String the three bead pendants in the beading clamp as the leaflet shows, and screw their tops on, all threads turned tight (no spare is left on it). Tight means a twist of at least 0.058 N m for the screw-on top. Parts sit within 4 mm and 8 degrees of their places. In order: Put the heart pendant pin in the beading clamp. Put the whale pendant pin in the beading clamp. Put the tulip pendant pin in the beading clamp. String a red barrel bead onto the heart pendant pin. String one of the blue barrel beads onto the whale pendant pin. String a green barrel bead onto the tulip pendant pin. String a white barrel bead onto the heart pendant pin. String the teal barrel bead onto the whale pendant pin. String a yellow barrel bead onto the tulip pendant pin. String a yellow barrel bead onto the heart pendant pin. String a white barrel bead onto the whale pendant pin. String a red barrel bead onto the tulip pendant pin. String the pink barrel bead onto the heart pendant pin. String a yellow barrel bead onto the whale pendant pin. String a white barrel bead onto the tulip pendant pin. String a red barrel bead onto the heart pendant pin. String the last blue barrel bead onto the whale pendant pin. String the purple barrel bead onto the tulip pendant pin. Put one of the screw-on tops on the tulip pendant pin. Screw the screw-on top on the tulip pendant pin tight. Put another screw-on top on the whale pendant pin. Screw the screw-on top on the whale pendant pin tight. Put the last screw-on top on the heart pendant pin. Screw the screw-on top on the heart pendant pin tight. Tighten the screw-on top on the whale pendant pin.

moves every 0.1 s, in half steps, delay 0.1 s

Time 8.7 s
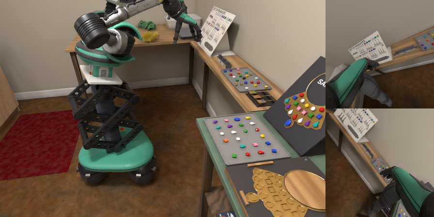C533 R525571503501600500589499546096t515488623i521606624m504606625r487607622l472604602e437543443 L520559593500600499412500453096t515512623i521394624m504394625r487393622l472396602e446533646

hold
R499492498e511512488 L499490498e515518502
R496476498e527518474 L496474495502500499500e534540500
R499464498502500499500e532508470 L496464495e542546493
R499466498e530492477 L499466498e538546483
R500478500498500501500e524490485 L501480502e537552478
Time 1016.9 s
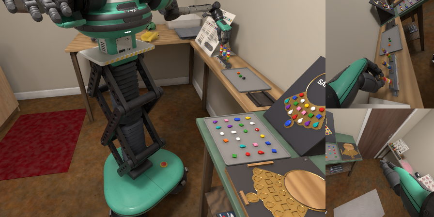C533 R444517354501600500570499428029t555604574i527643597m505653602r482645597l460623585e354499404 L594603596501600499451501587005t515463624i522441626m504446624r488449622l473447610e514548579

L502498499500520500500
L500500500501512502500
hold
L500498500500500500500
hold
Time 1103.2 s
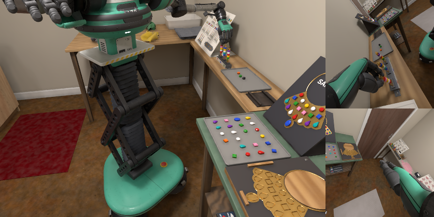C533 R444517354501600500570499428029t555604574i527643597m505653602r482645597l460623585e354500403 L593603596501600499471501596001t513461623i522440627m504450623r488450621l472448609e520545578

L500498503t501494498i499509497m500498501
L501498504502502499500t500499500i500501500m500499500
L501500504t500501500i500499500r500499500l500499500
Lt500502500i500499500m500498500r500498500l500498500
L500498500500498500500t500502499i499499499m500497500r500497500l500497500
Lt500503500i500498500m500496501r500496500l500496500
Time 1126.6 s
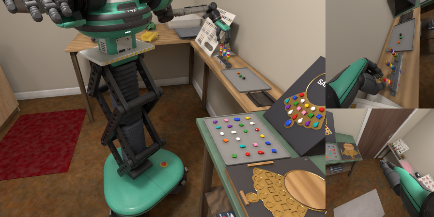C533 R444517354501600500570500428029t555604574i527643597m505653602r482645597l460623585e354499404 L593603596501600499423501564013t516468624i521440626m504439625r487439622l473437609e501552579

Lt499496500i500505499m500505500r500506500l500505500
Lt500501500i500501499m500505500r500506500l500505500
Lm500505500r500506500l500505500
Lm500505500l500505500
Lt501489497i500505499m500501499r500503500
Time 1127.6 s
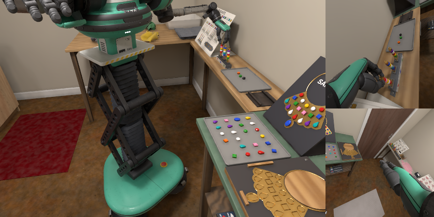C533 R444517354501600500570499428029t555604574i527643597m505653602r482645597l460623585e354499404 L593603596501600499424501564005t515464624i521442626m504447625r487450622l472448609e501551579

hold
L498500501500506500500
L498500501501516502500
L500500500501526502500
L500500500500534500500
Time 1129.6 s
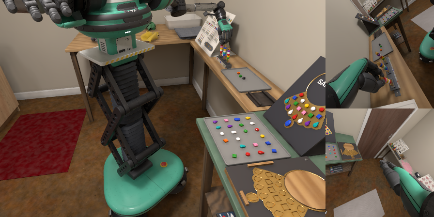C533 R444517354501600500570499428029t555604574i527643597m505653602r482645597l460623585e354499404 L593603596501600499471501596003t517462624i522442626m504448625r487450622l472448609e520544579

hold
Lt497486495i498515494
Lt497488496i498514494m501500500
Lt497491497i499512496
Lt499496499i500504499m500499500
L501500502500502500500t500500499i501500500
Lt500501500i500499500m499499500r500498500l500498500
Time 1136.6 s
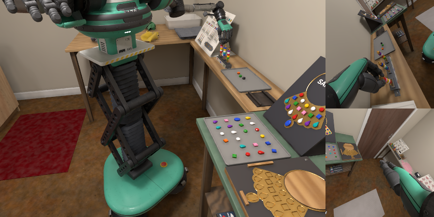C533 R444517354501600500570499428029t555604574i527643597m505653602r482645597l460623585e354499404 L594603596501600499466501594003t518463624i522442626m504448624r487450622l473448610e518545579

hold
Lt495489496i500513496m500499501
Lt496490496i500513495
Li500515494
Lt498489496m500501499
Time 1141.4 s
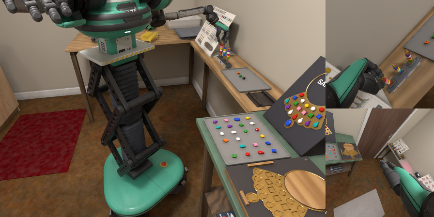C533 R444517354501600500570499428029t555604574i527643597m505653602r482645597l460623585e354499404 L593603596501600499401501513005t515465623i521441626m504448624r487449622l472447610e490557576

Lt501489497i500510497
Lt502488496m500502499
Li499511496r500501500l500501500
Lt502487496m500502499
Li498512496
Lt502486496
L500498500501508502500t502485495i499513495
L500498500501516502500m500502500r500501500l501501500
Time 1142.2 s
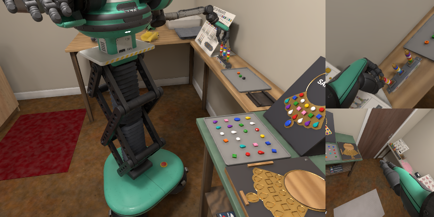C533 R444517354501600500570499428029t555604574i527643597m505653602r482645597l460623585e354499404 L593603596501600499401501513004t515463624i521441626m504449624r487450622l472448610e490556576

L500500500501526502500i499514495
L500500500500536500500
L500500500500540500500t502484494i499514495m500502499
L501500502500542500500t502483494i500516494
L501500502498542501500t501483494
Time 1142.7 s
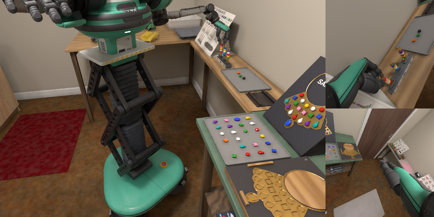C533 R444517354501600500570499428029t555604574i527643597m505653602r482645597l460623585e354499404 L593603596501600500409500542003t517463624i521441626m504450624r487451622l473449610e496554578

L500498500498540501500t500483494
L500498500500540500500
L501498502500542500500
L502498499500542500500
L502500499500540500500t498486495i497517494
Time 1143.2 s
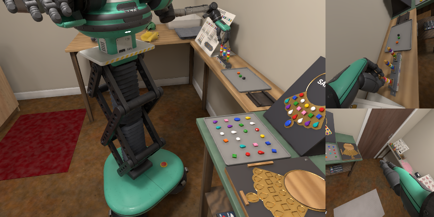C533 R444517354501600500570499428029t555604574i527643597m505653602r482645597l460623585e354499404 L594603597501600499432501573000t518461623i523441626m504451624r487451622l473449610e507551579

L500500500500540500500i497518493
L500498500500540500500t497486494
L503500500500532500500t496485494i498520492
L502500499501522502500i499520492m500499501
Li499518493
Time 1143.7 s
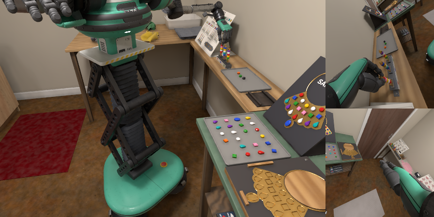C533 R444517354501600500570499428029t555604574i527643597m505653602r482645597l460623585e354499404 L594603596501600498460502592000t519460623i520440626m504452623r487451622l473449610e517546579

hold
Lt494486494i498520492
Li500519493
hold
Lt493486494i500520492m500498501
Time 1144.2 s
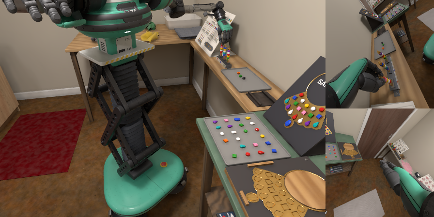C533 R444517354501600500570499428029t555604574i527643597m505653602r482645597l460623585e354499404 L594603596500600499462501593000t519460623i522440626m504452624r487451622l473449610e518546579

hold
hold
Lt500484493i496514495m501504498r500502500l500502500
hold
hold
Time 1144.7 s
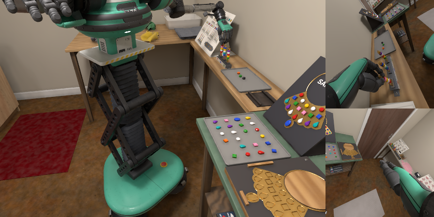C533 R444517354501600500570499428029t555604574i527643597m505653602r482645597l460623585e354499404 L594603596500600499462501593000t519457622i524442626m504451624r487451622l473450610e518546579

hold
L497500505500502497500
L495500510500504497500t498488495i497515495
Lt497494497i497510496m500499499r500495501l499495500
Lt496507501i498501498m500489501r500486501l499491501
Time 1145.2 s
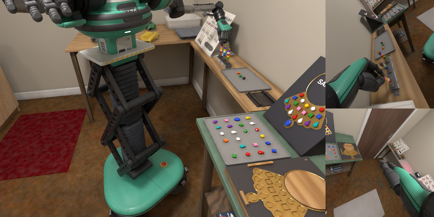C533 R444517354501600500570499428029t555604574i527643597m505653602r482645597l460623585e354499404 L593603597501600499464502593000t519457622i524440627m504451624r487453622l473451610e518546579

Lt496515502i499494499m499483502r500483500l499483501
L500498500t496517503i499494499m500485502r501488500l500488500
Li498497498m501486501r500492499l501490499
Lt500505500m501489500l501495499
Li497504498m502490501
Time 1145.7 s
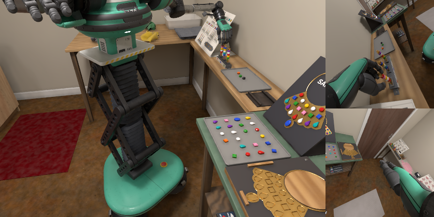C533 R444517354501600500570499428029t555604574i527643597m505653602r482645597l460623585e354499404 L593603597501600499464501593026t515473625i524428626m503437624r488435622l472433610e518546579

Li496506499m502491502
Li496506499m502496501l500499500
Li499502500m500503500
Li501500501m499505500
hold
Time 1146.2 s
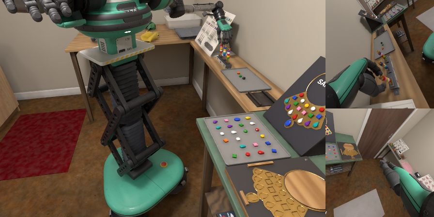C533 R444517354501600500570500428029t555604574i527643597m505653602r482645597l460623585e354499404 L593603597501600499464501593027t515473624i520434625m505430625r487433621l473431609e518546579

hold
Lm500501500
hold
L500500500
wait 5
L502500496498484501500
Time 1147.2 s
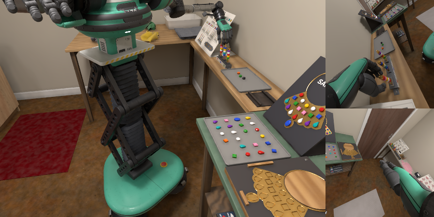C533 R444517354501600500570499428029t555604574i527643597m505653602r482645597l460623585e354499404 L593603597501600499464501593025t515473624i521433626m504433625r487433621l473431609e518546579

L505500493498466501500
L503500495500446500500
L500500497500430500500
L497498500500422500500e416528498
L497498500500422500500
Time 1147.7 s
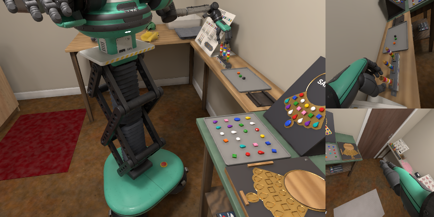C533 R444517354501600500570499428029t555604574i527643597m505653602r482645597l460623585e354499404 L593603596500600499422501562025t515473624i521433626m504433625r487433621l473431609e502553579

L499500498500422500500
L502500499500424500500
L502500499499438498500
L500498497499458498500t500499501i500504500m500503500r500502500l500503500
L499498498500478500500t500496501i500506500m500505500r500504500l500505500
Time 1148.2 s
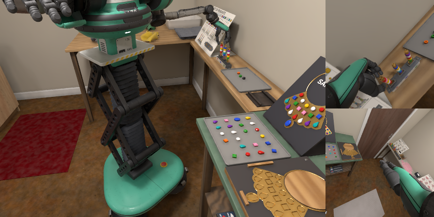C533 R444517354501600500570499428029t555604574i527643597m505653602r482645597l460623585e354500403 L593603596501600499400501507025t515473624i521434626m504433625r487433621l473431609e489556576

L500500500t500496500i500506500m500505500r500504500l500505500
Lt500494500i500506500m500505500r500504500l500506500
Lt500494500i500506500m500505500r500504500l500506500
Li500506500m500505500r500504500l500506500
Lt500499500i500503500m500505500r500504500l500506500
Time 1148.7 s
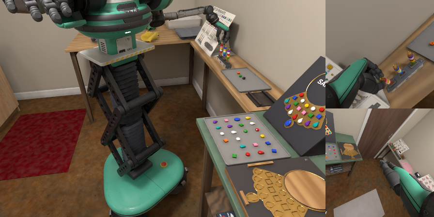C533 R444517354501600500570499428029t555604574i527643597m505653602r482645597l460623585e354500403 L593603596500600499400500503011t515467625i521442626m504442626r487440621l472440609e489556576

Li500501499m500505500r500504500l500506500
Lm500505500r500504500l500505500
Lt500496499i500504499m500500499r500506500l500505500
Lt501488497i499509498m500501499r500507500
Lt501481494i499513496m500502498
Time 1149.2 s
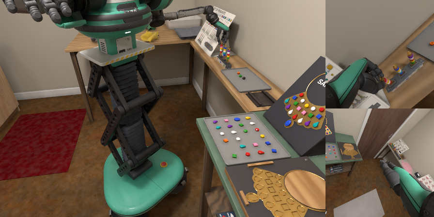C533 R444517354501600500570499428029t555604574i527643597m505653602r482645597l460623585e354500403 L593603596500600499400500504008t515467625i521443626m504446625r487447622l472448610e489556576

Lt502476491i499515494m500504498
Lt503478492i499516494
Li498517493m500504498r500501500
hold
Lm501505498
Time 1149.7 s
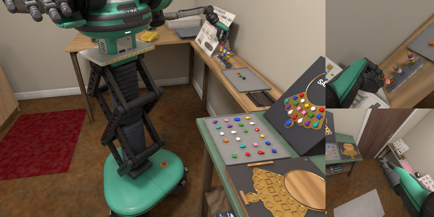C533 R444517354501600500570499428029t555604574i527643597m505653602r482645597l460623585e354500403 L593603596500600499400500503004t514463624i522443626m504447624r487451621l472449610e489557576

hold
L500500500500508500500
L498500501502516499500
L498500501500526500500
L497500500500534500500t503486495i498514495m500502499
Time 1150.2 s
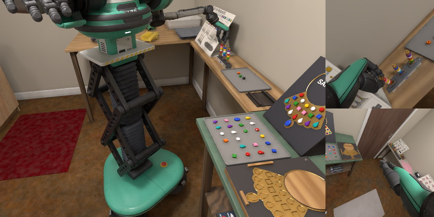C533 R444517354501600500570499428029t555604574i527643597m505653602r482645597l460623585e354500403 L593603596501600500401501515004t515464624i522442626m504448624r487451621l472449610e490556577

L500500500500538500500
L500500500500538500500
L500500500500538500500
L500500500500538500500t501485495i500516494
L500500500500538500500t500485495
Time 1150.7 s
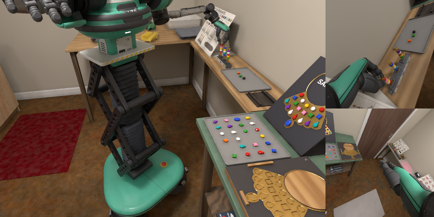C533 R444517354501600500570499428029t555604574i527643597m505653602r482645597l460623585e354500403 L593603596501600499413501549004t518464624i521441627m504449624r487451621l472449610e496554578

L500500500501538502500t499485495
L500500500501538502500i498516494
L500500500500538500500
L500500500500540500500t497486495i497517494
L501500502500540500500
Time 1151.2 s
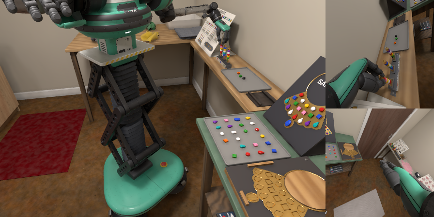C533 R444517354501600500570499428029t555604574i527643597m505653602r482645597l460623585e354500403 L593603596501600499436501577001t519462624i523442627m504450623r487451621l472449610e506551579

L501500502500538500500
L500500500501536502500t496489496i498517493m500498501
L502500499501530502500
L502498499500520500500t495486495i498518493
L500498500500510500500t495484494i497518493m500499501
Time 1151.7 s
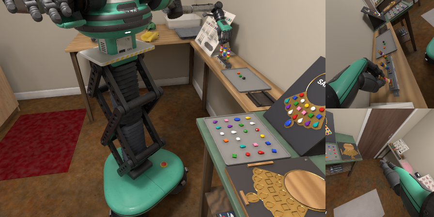C533 R444517354501600500570499428029t555604574i527643597m505653602r482645597l460623585e354500403 L593603596501600499461501592000t519462624i523443627m504450623r487451621l472449610e516547579

Lt496482493i496519492
Lt495484493m501500500
Li497518493
Lt494488495i499517494m500499500
Lt493491496i500516494m500497501
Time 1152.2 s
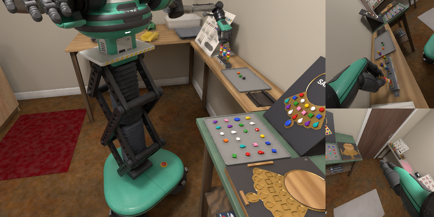C533 R444517354501600500570499428029t555604574i527643597m505653602r482645597l460623585e354500403 L593603596501600499462501593000t519461624i522441627m504450623r487451621l472449610e516546579

Lm500498501
Li498518494
Li497518493
Lt500488496i497519492m500499500
Lt502490497i498516493
